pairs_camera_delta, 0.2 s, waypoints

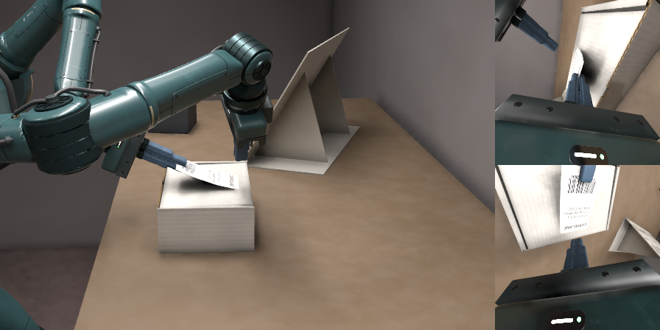R -11 -21 1206, -5 65 76, -26 -74 62, 0. L -120 -3 1241, 91 38 17, -42 87 26, 0. Base. Camera 500, 0 -95 -31

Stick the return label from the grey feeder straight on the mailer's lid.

R: position x=-6 y=+8 z=+33 rotation rx=+0.1 ry=+0.0 rz=+0.0 | L: position x=-3 y=+12 z=+4 rotation rx=+0.2 ry=+0.0 rz=+0.0 | base forward=+0 left=+0 turn_left=+0.0
